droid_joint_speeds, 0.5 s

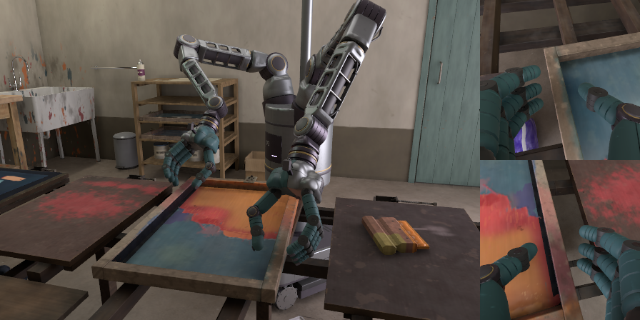R joints 8 71 39 113 36 -49 4, 730 226 69, 61 36 -71, 56 -82 7, 81, tips 0 -60 232, 37 48 235, 0 49 235, -37 49 234. L joints 62 45 22 91 30 -14 30, 714 845 72, 59 39 -70, 57 -82 2, 71, tips 0 51 232, 37 -49 235, 0 -49 235, -37 -48 235. Torso joints 13. Camera 1210 1551 548, -46 -84 -28, -87 49 -1

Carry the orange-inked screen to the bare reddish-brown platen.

[0.03, -0.27, 0.11, 0.20, 0.21, 0.00, -0.05, 0.64, 0.000, 0.003, 0.000, 0.000, 0.000, 0.000, 0.000, 0.000, 0.000, 0.000, 0.000, 0.000, -0.04, -0.29, -0.05, 0.23, 0.11, 0.05, 0.01, 0.64, 0.000, 0.000, 0.000, 0.000, 0.000, 0.000, 0.000, 0.000, 0.000, 0.000, 0.000, 0.000, 0.001]
